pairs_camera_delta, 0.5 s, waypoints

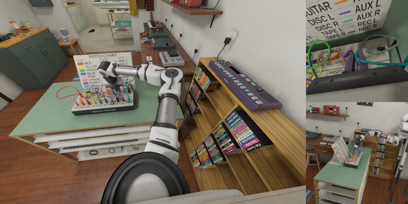R -259 -93 748, -4 37 93, 99 -11 9, 13. Base. Camera 1358, 0 -66 -75

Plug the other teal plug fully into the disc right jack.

position x=+1 y=+11 z=+13 rotation rx=-0.2 ry=+0.3 rz=-0.1 grip=-13 | base forward=+0 left=+0 turn_left=+0.0
